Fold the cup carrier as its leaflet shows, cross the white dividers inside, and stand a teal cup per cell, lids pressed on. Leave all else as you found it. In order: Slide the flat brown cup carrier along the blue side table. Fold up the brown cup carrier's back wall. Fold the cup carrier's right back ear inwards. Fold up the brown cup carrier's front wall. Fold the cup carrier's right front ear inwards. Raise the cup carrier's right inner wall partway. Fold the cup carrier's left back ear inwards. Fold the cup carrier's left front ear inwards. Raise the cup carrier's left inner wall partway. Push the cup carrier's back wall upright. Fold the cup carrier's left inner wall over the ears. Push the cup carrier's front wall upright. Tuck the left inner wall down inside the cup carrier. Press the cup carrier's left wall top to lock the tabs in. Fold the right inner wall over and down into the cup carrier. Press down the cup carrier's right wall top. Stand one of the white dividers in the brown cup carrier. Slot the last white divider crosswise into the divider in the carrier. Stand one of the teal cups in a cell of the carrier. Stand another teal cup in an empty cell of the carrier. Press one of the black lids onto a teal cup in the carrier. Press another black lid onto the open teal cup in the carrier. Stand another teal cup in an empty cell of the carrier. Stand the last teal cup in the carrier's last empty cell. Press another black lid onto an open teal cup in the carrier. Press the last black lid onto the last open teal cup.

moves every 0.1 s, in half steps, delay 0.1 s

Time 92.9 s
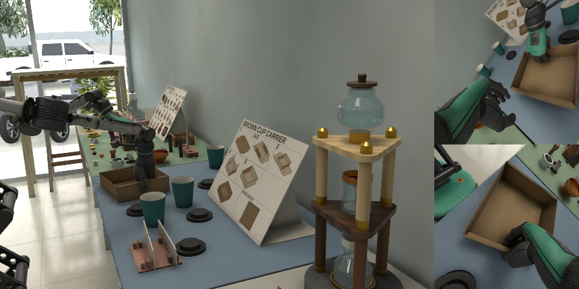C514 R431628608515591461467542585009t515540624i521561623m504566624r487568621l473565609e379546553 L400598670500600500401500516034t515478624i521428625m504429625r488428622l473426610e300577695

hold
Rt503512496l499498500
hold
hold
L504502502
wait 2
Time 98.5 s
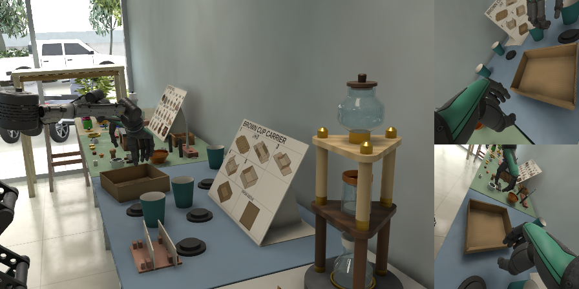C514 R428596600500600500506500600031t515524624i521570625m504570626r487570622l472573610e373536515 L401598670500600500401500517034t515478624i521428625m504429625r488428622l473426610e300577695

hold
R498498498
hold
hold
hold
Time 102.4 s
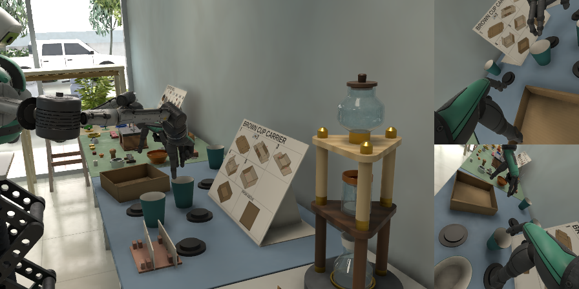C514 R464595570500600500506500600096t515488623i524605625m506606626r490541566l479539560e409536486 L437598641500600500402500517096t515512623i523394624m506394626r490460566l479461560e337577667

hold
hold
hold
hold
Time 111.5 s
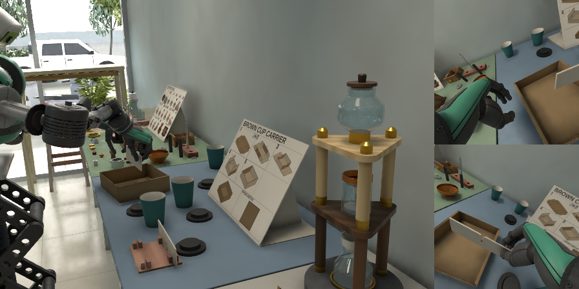C514 R429593606487597523587500550000t515540624i524555625m506553625r490542556l478542551e412543497 L399603662514597478415500447023t515472624i524434625m506434625r490460566l478461559e289580671

R481528582500494500500
R490560545
R495564514
R498534500
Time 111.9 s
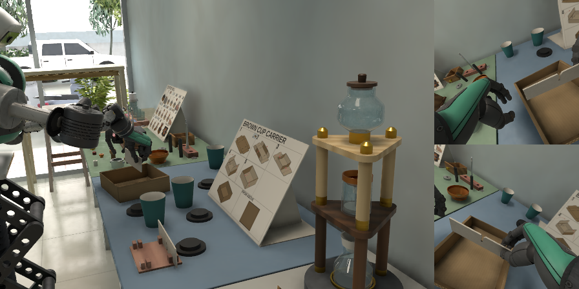C514 R426603618486597522585501552000t515540624i524555625m506553625r490542556l478542551e413549509 L399603662514597478415500447023t515472624i524434625m506434625r490460566l478461559e289580671

hold
hold
R500500498
Rt500508497r500501500
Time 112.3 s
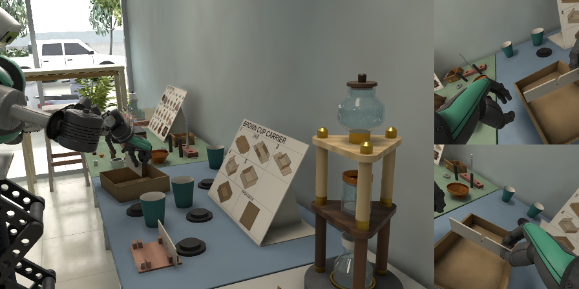C514 R426604618486597522585500552000t515540624i524555625m506553625r490542556l478542551e413549509 L399603662514597478415500447023t515472624i524434625m506434625r490460566l478461559e289580671

hold
R502500498
R502500498
hold
hold
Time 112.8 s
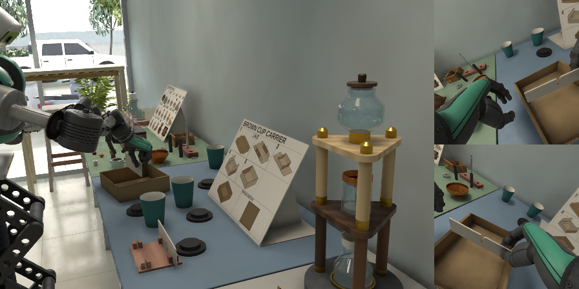C514 R426604618486597522585500552000t515540624i524554625m506553625r490543556l478542551e413549508 L399603662514597478415500447023t515472624i524434625m506434625r490460566l478461559e289580671

R493512495503506494500
R487524489507512489500
R485530491505514492500
R492534495504510496500e494520505 L502500496
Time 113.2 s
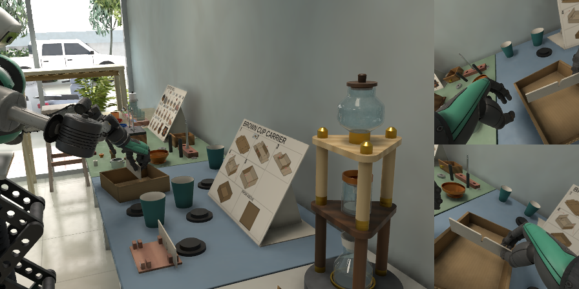C514 R424609617493596526589494546000t515540624i524554625m506553625r490543556l478542551e411553507 L399603662514597478415500448023t515472624i524434625m506434625r490460566l478461559e289580671

R500542502502498498500e496512502 L516510475
R510544505500484500500 L532522449
R510540505500482500500 L539526438
R508536501500486500500 L537526439
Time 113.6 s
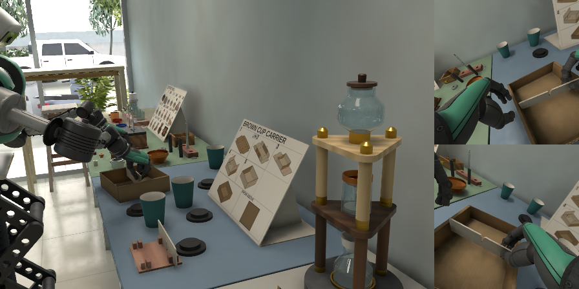C514 R426618617492596526585493552000t515540624i524554625m506553625r490543556l478542551e411556508 L404607653513597478415500447023t515472624i524434625m506434625r490460566l478461559e296585668

R504530500500492500500 L528530451
R500522500 L519534466
L511538483
R498506500 L503538494
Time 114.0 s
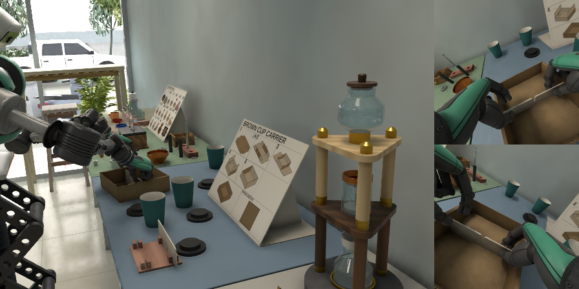C514 R426622617491596526583493555000t515540624i524554625m506553625r490543556l478542551e410557508 L409614646513597479415500447023t515472624i524434625m506434625r490460566l478461559e300589663

L500538498
L498536502
L500522502
hold
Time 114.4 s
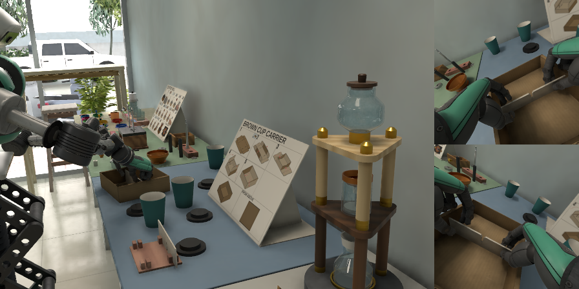C514 R426622617491596526583493555000t515540624i524554625m506553625r490543556l478542551e410557508 L409621645514597478415500448023t515472624i524434625m506434625r490460566l478461559e298590661

L500500500
hold
Rt500506499i499497499m500497499 Lt500497500i500502500m500503500
Rt500502500i500499500m500499500 Lt500495500i500504500m500505500
Rt500499500i500501500m500501500 Li500504500m500505500
Ri500502500m500501500 Lt500496500i500504500m500506500
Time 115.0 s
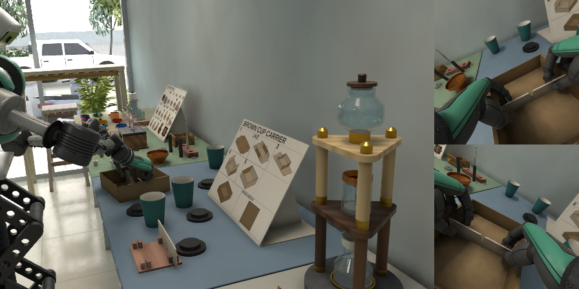C514 R426622617491596526583493555000t515539625i524554626m506553625r490543556l478542551e410557508 L409621645514597478415500447017t515469624i524437625m506437626r490460566l478461559e298590661

Rt500498500i500502500m500502500 Lt500496500i500504500m500506500
Rt500498500i500503500m500503500 Lt500496500i500504500m500506500
Rt500494500i500506500m500507500r500499502l500499501 Lt500496500i500505500m500506500
Rt500489500i500510500m500511500l501497503 Lt500496500i500505500m500506500
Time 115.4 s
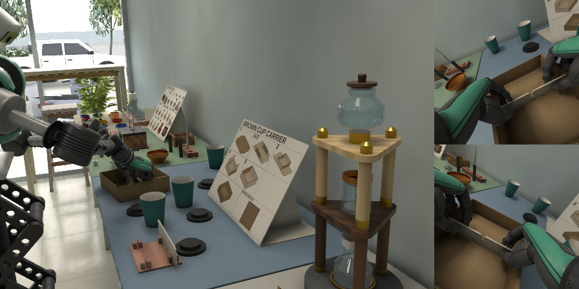C514 R426623617491596526583493555005t515537625i524557625m506556625r490543556l478542551e410557508 L409621645514597478415500447006t515464624i524441625m506444626r490460566l478461559e298590661

Rr500498508l500499504 Lt500496500i500505500
Rt500494500m500506500r500498507l500499503 Lt500499500i500505500m500501499
Rr500497508l500499506 Lt500498499i500502500m500502499
Rr499500509l501499504 Lt500494498i499501499m500505498
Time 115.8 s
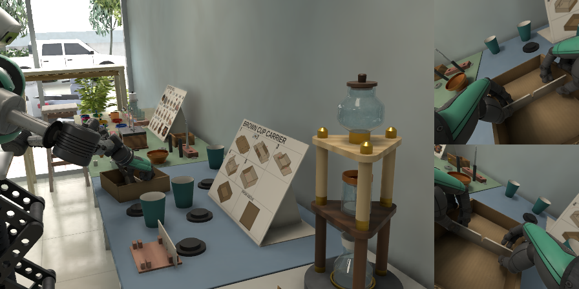C514 R426623617492596526583492555024t515527625i524566625m506566625r490539563l478539555e410557508 L409621645514597478415500447001t515463625i524447626m506447626r490460566l478461559e298590661

Rr500500507l501500504 Lt501489496i499502498m499507497r500500497l501500497
Rr500502506 Lt501489496i499503498
Rr500501504l500500501 Li499504498r500500497
Rr500502502 Lr500500497l501499498
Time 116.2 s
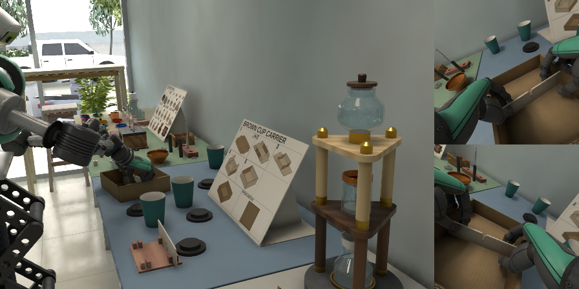C514 R426622617492596526583492555025t515527625i524566625m506567625r490539570l479539559e410557508 L409621645514597478415500447000t515461624i524446625m506449626r490460563l479461557e298590661

Lt500491497r500500497l501499498
Rr500502500 Ll501499498
R502500500 Lr500500497l500500498
R502482500
